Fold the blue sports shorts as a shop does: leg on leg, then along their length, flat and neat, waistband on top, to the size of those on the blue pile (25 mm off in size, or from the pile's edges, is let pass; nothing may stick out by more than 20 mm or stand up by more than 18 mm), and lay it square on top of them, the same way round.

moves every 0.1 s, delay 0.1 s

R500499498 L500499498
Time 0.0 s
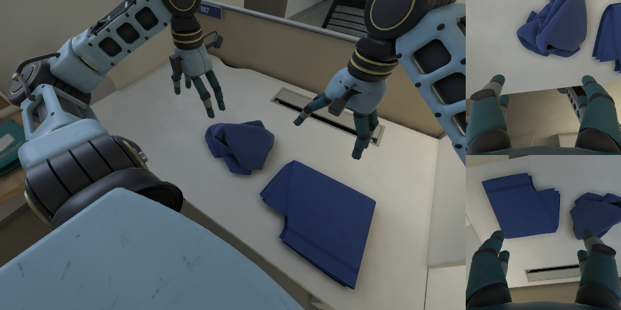C555 R549573315500600500428500569112t519434631i519566631m481566631r481434631e576549251 L475579350500600499572500430112t519566631i519434631m481434631r481566631e412556324 E543554

B500502500
B500506501
B499513502
B498520503
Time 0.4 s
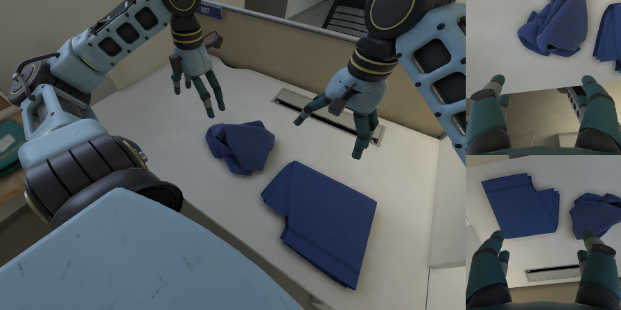C555 R548573316500600500428500569112t519434631i519566631m481566631r481434631e576549251 L475578350500600499572500430112t519566631i519434631m481434631r481566631e412556324 E543554

R498500500 B498527504
B498533505
B497539506
B496544507
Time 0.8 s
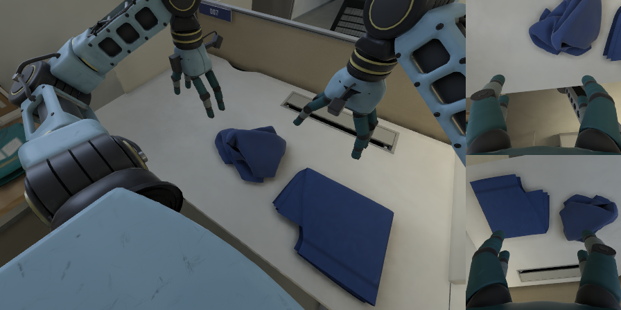C555 R548573316500600500428500569112t519434631i519566631m481566631r481434631e577549250 L475578350500600499572500431112t519566631i519434631m481434631r481566631e413556323 E543554

B496549508
B496553508
B496556509
B495559509
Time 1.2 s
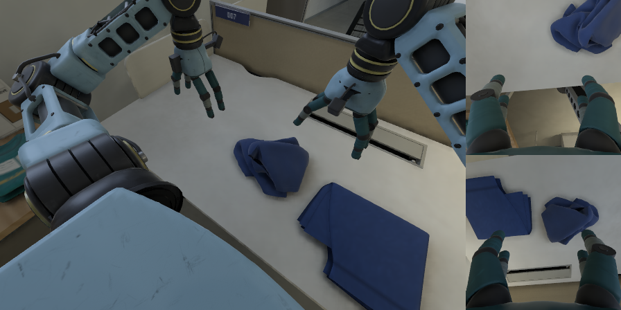C555 R548573316500600500428500569112t519434631i519566631m481566631r481434631e578549249 L475578350500600499572500431112t519566631i519434631m481434631r481566631e414556322 E543554

B495562510
B495564510
B495564510
B495564510
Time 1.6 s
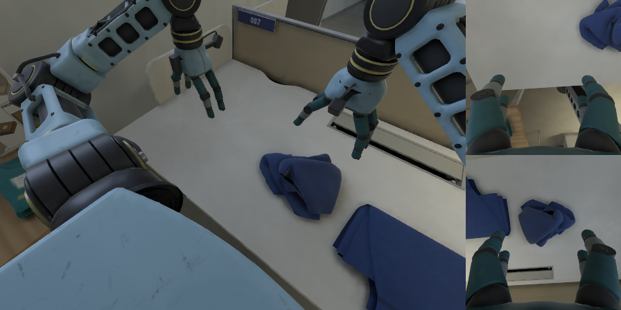C555 R548573315500600500428500569112t519434631i519566631m481566631r481434631e579549248 L475578350500600499572500431112t519566631i519434631m481434631r481566631e415556322 E543554

B495564510
B495563509
B495560509
B496557509
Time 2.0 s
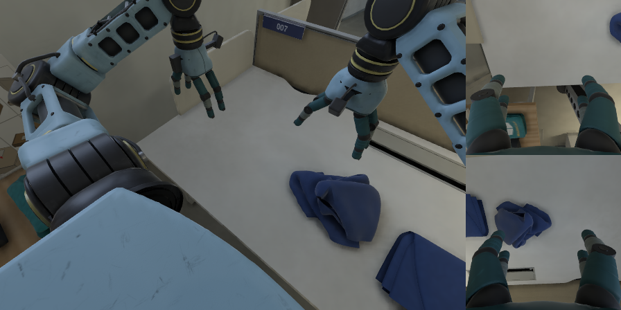C555 R549573315500600500428500569112t519434631i519566631m481566631r481434631e579549248 L476579350500600499572499431112t519566631i519434631m481434631r481566631e415556322 E543554

B496554509
B496550508
B496545507
L500499498 B497539506
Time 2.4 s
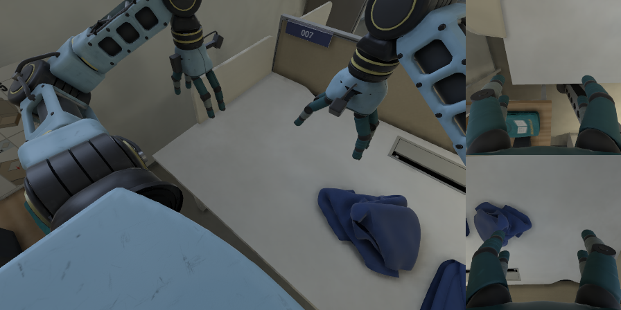C555 R549573315500600500428500569112t519434631i519566631m481566631r481434631e579549248 L476579349500600499572499431112t519566631i519434631m481434631r481566631e414556322 E543554

B498534505
B498528504
B498522503
B499515502
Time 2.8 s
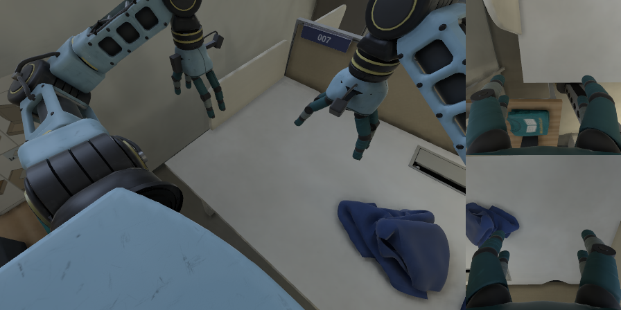C555 R549574315500600500428500569112t519434631i519566631m481566631r481434631e578549249 L476579349500600499572499431112t519566631i519434631m481434631r481566631e413556323 E543554

B500508501
hold
hold
hold
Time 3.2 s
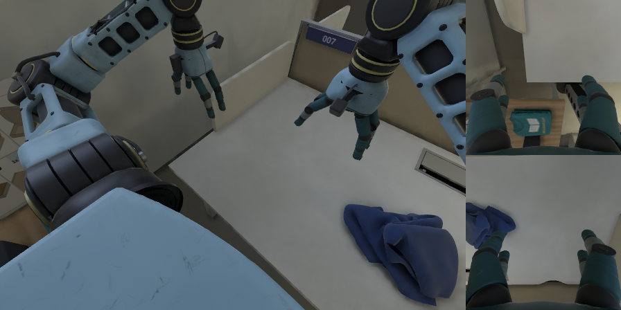C555 R549573315500600500428500569112t519434631i519566631m481566631r481434631e577549250 L476579349500600499572499431112t519566631i519434631m481434631r481566631e412556324 E543554

hold
hold
E492501
E470504
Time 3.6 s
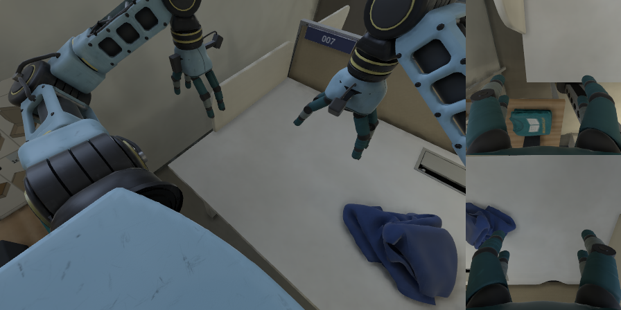C555 R548573315500600500428500569112t519434631i519566631m481566631r481434631e576549251 L475579350500600499572499431112t519566631i519434631m481434631r481566631e412556324 E543554

E438509
E403514
E377518
E363520
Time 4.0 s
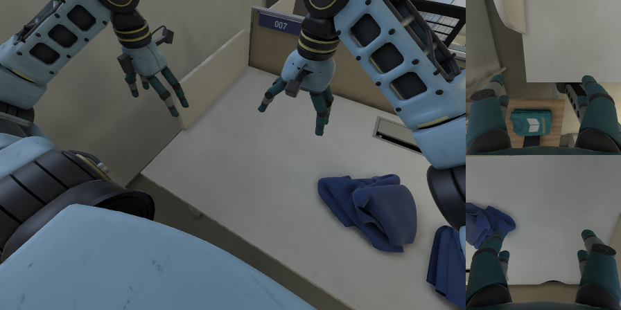C557 R524573327500600500412500548112t519434631i519566631m481566631r481434631e568548272 L445578341500600499588500452112t519566631i519434631m481434631r481566631e390555299 E528557

E366519
E384516
E415512
hold
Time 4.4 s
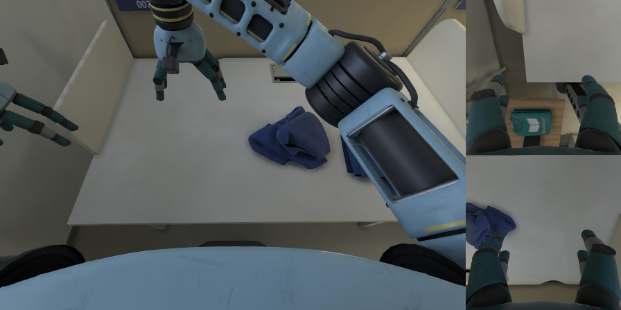C561 R470571328500600500400500496112t519434631i519566631m481566631r481434631e536547304 L395576299501600500600500504112t519566631i519434631m481434631r481566631e369554235 E497561

hold
hold
hold
hold
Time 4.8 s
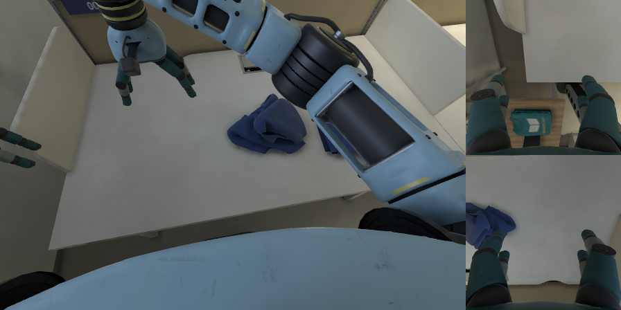C562 R459571325500600500401500484112t519434631i519566631m481566631r481434631e527546308 L387576287501600500599500516112t519566631i519434631m481434631r481566631e370554221 E490562

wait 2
R517509500500504500500t500509500i500491500m500491500r500509500e520502508
R533519502500509500500t500512500i500488500m500488500r500512500e541504514
R547528503500512500500t500511500i500489500m500489500r500511500e558501518
R552531503500513500500t500511499i500490499m500490499r500510499e561496515
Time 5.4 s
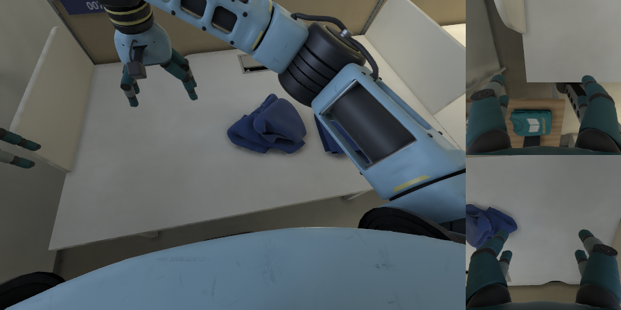C562 R463573325500600500401500488101t519442632i519559632m481559632r481441632e533547310 L387576287501600500599499516112t519566631i519434631m481434631r481566631e370554221 E490562

R553532502499513500500t500511500i500489500m500489500r500511500e561492509 Le500498500
R552531502499514500500t500511500i500489500m500489500r500511500e558498505
R551531502498514500500t500505500i500490500m500490500r500510500e554505501
R551531502499514500500t500504500i500496500m500496500r500504500e551513497 Le500499500
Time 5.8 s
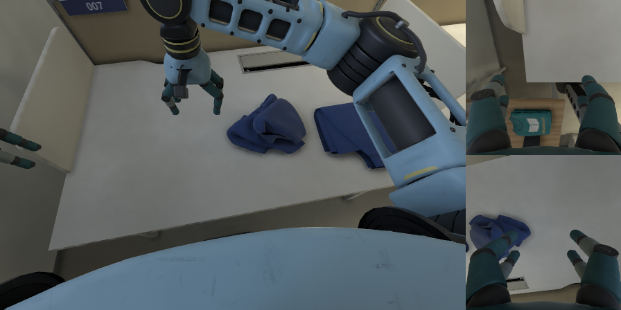C562 R479584326499600501400499502075t519456631i519546631m481546631r481454631e553546314 L387576287501600500599499516112t519566631i519434631m481434631r481566631e370554220 E490562

R552531502499514499500t500501500i500500499m500500499r500500499
R552531502499514499500t500507500i500491500m500491500r500509500
R551531502499513499500t500501500i500499500m500499500r500501500
R551531503500513500500t500507499i500489499m500489499r500511499
